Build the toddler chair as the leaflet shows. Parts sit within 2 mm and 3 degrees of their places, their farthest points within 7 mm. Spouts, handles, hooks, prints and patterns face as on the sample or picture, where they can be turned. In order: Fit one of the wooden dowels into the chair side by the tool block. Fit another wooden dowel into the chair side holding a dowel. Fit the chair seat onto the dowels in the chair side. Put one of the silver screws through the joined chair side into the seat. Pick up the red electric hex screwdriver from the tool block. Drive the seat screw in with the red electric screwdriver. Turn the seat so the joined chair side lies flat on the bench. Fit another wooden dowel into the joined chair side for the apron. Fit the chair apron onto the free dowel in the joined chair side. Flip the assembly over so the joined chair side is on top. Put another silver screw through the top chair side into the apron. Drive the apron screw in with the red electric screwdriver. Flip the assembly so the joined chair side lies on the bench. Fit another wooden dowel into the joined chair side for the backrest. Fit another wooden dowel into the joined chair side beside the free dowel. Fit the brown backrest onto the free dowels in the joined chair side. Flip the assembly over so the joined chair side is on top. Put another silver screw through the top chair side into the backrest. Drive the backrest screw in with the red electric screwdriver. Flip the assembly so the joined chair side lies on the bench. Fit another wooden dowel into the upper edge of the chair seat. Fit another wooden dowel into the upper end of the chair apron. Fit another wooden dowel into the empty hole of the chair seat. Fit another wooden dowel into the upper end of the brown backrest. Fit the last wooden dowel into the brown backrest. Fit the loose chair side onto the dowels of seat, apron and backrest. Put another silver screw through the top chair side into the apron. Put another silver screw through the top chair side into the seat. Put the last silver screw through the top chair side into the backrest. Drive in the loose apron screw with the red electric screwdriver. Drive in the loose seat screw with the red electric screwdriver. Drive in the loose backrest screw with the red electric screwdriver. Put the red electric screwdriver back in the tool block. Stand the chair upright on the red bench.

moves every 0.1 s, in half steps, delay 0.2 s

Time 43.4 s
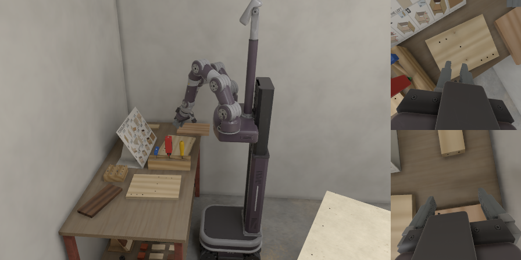C527 R457772817447584505509500600094e515668783 L470733719469590532572500569022e508620681

L484448401491488499500
L479462402491486499500
L475474404492484497500
L471484399492482494500
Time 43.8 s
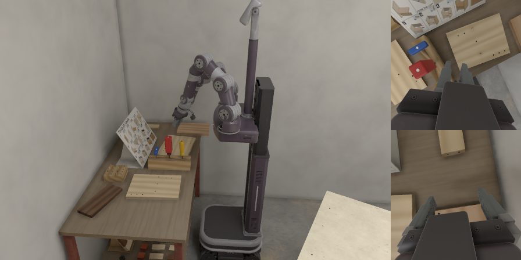C527 R457772817447584505509500600094e515668783 L467723701467591525567503574022e512609666

L466494389492478494500
L466498381494474494500
L471500377496470492500
L481500377497466491500
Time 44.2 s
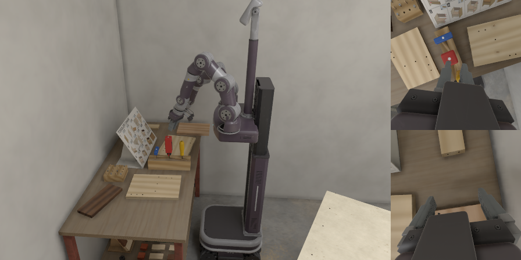C527 R457772817447584505509500600094e515668783 L460719678468594514554506584022e512605657

L489502375498464492500
L498502376497464493500
L507502377496464492500
L518502380497464491500
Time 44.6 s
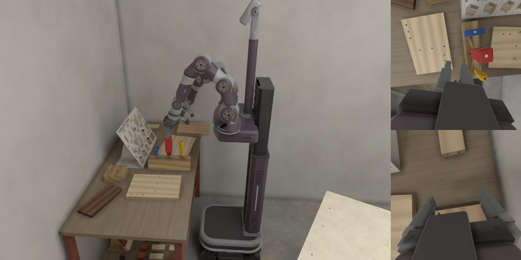C527 R457772817447584505509500600094e515668783 L457719656471596507536504593022e509605646

L523500383499462490500
L530498386499462490500
L539498387499462490500
L546498391501462491500
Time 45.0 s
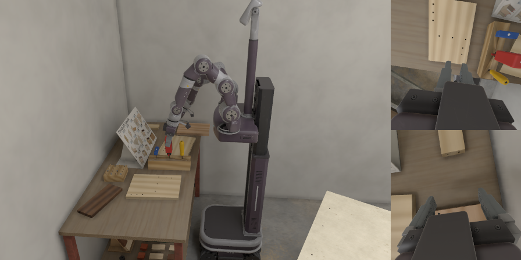C527 R457772817447584505509500600094e515668783 L460720628478598498506503600022e509604636

L554500397501462491500
L563500402501464491500
L569500407502468489500
L575504416502472489500
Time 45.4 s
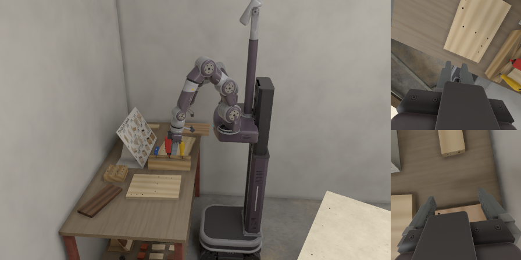C527 R457772817447584505509500600094e515668783 L471720606486599495479502598022e513604625

L581508422502476489500
L587514431502478489500
L590518440504478491500
L583522454504482493500
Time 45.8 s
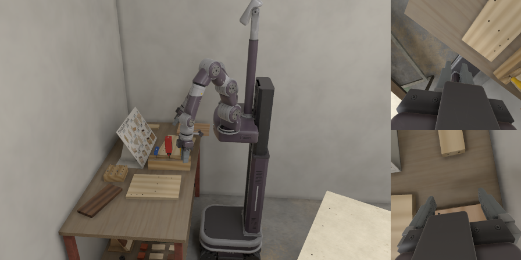C527 R457772817447584505509500600094e515668783 L487721588493600496460501592022e518604616

L570526467504486493500
L549524480502490494500
L527520489
L512512496499498497500
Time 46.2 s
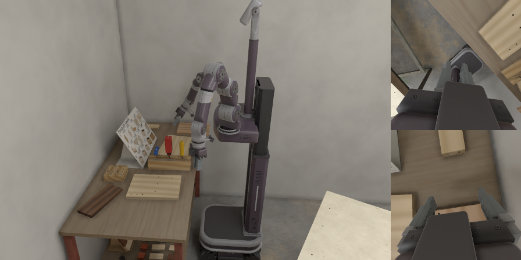C527 R457772817447584505509500600094e514668783 L503726580498600500449499586022e523606607

L506504499
hold
R503498499
hold
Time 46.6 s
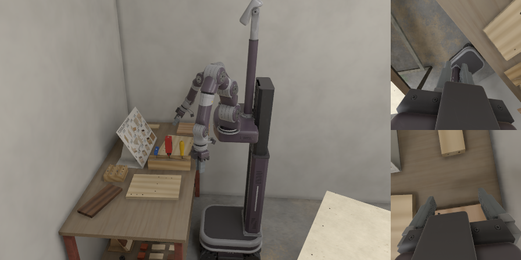C527 R457772817447584505509500600094e514668783 L506728579500600500448500585022e523608604

B494500500
B481500499
B466499499
B454499498
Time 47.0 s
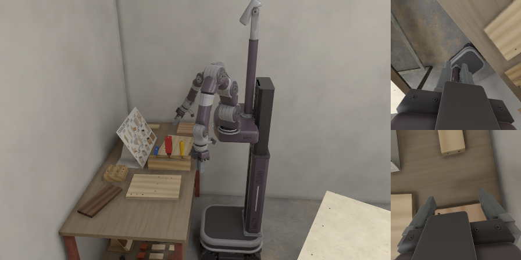C527 R458773817447585505509500600094e515668783 L507729579500600500448500585022e524608604

B448499498
R504498498500500500500 B450499498
B459499499
L488502499500500500500 B472499499
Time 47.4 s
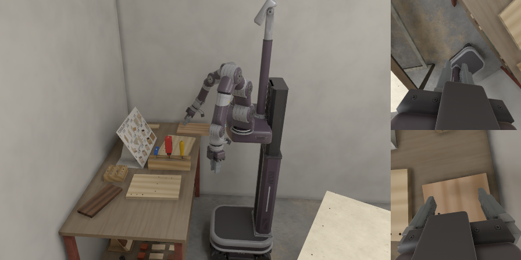C527 R481772816446584505509500600094e535667782 L528728578499600500448500586022e542608603

L488502499
hold
hold
hold
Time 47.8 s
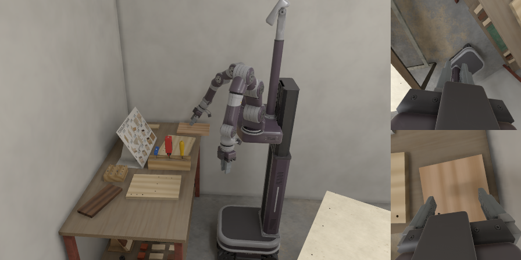C527 R491772816447584505509500600094e547668781 L538728577499600500448500586022e554608602

hold
R507494500
hold
hold
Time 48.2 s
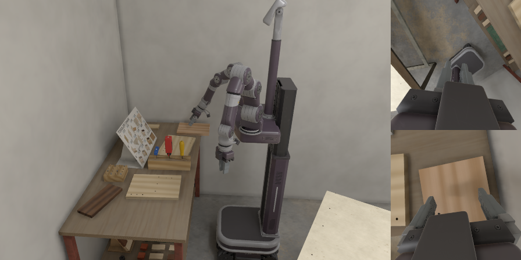C527 R490772816447585505509500600094e547668781 L536728577499600500448500586022e554608602

hold
hold
hold
Re507508493 Le500498500
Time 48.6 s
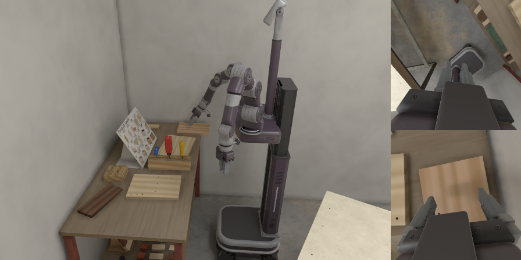C527 R490772816447585505509500600094e547668781 L536728577499600500448500586022e554608602

Re513516484 Le498500499
Re515520481 Le498500499
Re516522479 Le498500499
R503498499e516524479 Le497500498
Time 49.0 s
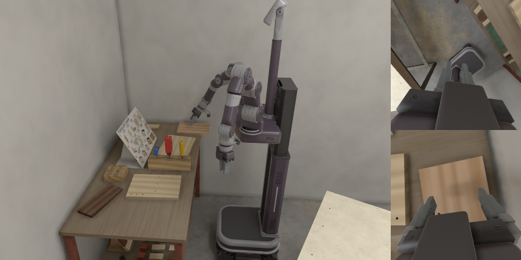C527 R490772816447585505509500600094e548669780 L536728577499600500448500586022e554608602

R506498499e514518483
R517498497499504494500e509502489
R534498496498508489500
R558496495498512484500
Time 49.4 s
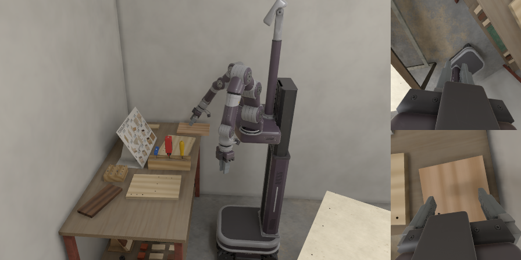C527 R491772816447585506510500600094e552674776 L536729577499600500448500586022e554608602

R582496492497518476500
R600490490496524471500
R613486489497528469500
R616478491502530472500
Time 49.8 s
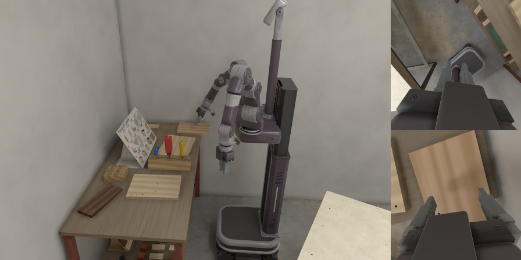C527 R505771814461592509521499598094e554667775 L536728577499600500448500586022e553608602

R613468493506530477500
R607454494510530485500
R602442495514530493500
R598436490516528498500
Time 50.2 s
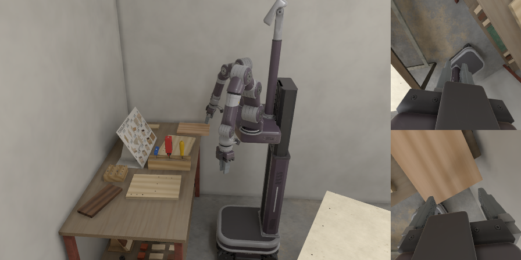C527 R529766813480596518542492591094e558651775 L536728577499600500448500586022e553608602

R591436486515526503500
R574450489513520502500
R558466493509516501500e533472464
R547472495509514501500e522472478
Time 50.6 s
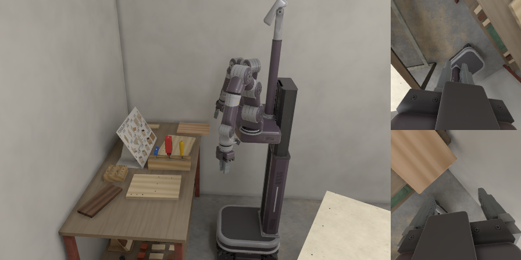C527 R549752811484593532559483579094e571638764 L537728577499600500448500586022e553608602

R548472493508514503500e516458501 Le502502504
R572466490511522505500e518446512 Le506504506
R592452496517532507500
R598452498519540511500e534452503 Le502500501
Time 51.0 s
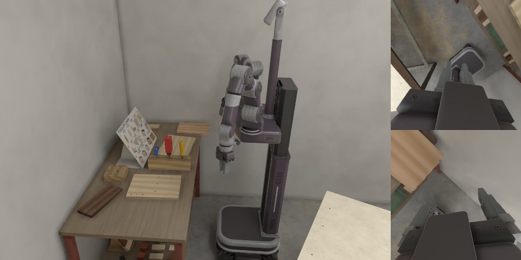C527 R559745809486590541568479570094e577631758 L536729577499600500448500586022e554608602

R593458497519546515500
R581468501517552521500
R569476508516554530460
R553488514514552536460
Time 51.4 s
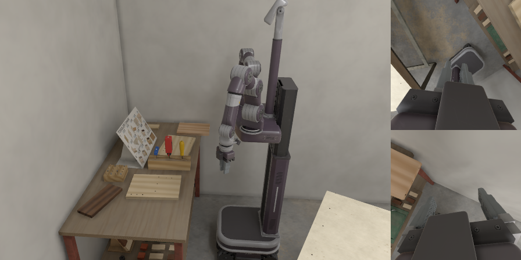C527 R579735808491582556588480543094e584621758 L537728577499600500448500586022e554608603

R540496519514550540460
R526506522515546546486
R516514523516540549500
R503526521515534553500
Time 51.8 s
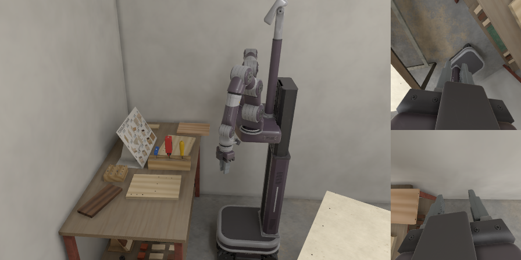C527 R589733811492573568600506505053e591622760 L537728577499600500448500586022e554608603

R488538518513528557500
R467550517511516560500
R450560515510506562500
R432566508508496560500
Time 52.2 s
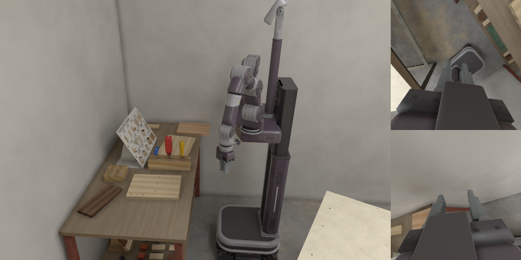C527 R589739815484562576590542485050e598634768 L537728577499600500448500586022e554608603

R422570501505488558500e532636600
R415572494503482553500e521638595 Le501500503
R405582487501476553500
R406576479500470548500
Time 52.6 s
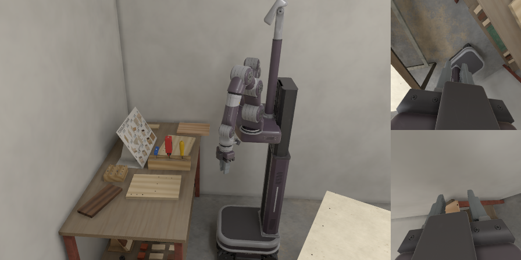C527 R574753817456543579559580489050e603657781 L537729577499600500448500586022e554608603

R411570472500468540500
R413572464498466539500
R418572460497464537500
R429566462498466532500
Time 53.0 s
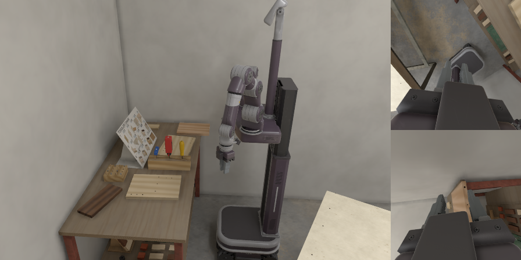C527 R554770813428522566528596498050e600687789 L537728577499600500448500586022e554608603

R439556465498470528500
R458542470498478521500
R474526481498486511500
R487512491499492504500
